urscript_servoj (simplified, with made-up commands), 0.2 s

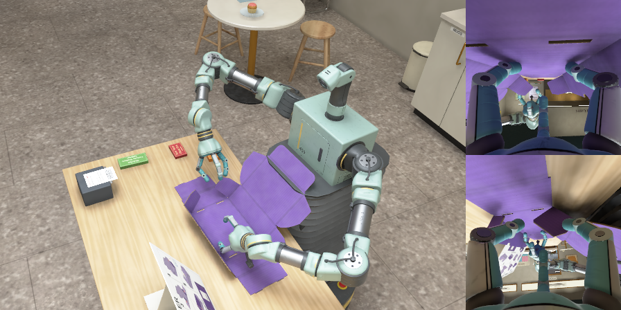R joints 114 63 -122 123 -70 49 67, 404 -170 892, 3 65 -76, -77 50 39, 70, tips 0 -43 146, 37 22 146, -37 22 145. L joints 76 45 -88 101 -75 54 50, 480 55 835, -4 -79 -61, 88 26 -39, 80, tips 0 48 147, 42 -24 147, -42 -24 146. Torso joints 257. Base. Camera 1046 906 2127, -41 -62 -67, -85 52 4
right: servoj([1.9826, 1.0957, -2.1378, 2.1394, -1.2300, 0.8603, 1.1714])
right: rq_move(130)
right: set_thumb([0.000, -0.043, 0.146])
right: set_index([0.037, 0.022, 0.146])
right: set_middle([-0.037, 0.022, 0.145])
left: servoj([1.3205, 0.7924, -1.5299, 1.7685, -1.3075, 0.9347, 0.8733])
left: rq_move(111)
left: set_thumb([0.000, 0.048, 0.147])
left: set_index([0.042, -0.024, 0.147])
left: set_middle([-0.042, -0.024, 0.146])
set_torso([0.257])
set_base([0.000, 0.000, 0.0000])

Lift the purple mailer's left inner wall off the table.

right: servoj([2.0215, 1.0675, -2.1781, 2.1115, -1.3304, 0.9091, 1.4073])
right: set_thumb([0.000, -0.042, 0.146])
right: set_middle([-0.037, 0.021, 0.145])
left: servoj([1.3062, 0.7891, -1.5366, 1.7642, -1.3141, 0.9249, 0.8681])
left: rq_move(95)
left: set_thumb([0.000, 0.051, 0.147])
left: set_index([0.055, -0.016, 0.147])
set_base([0.000, 0.000, -0.0003])
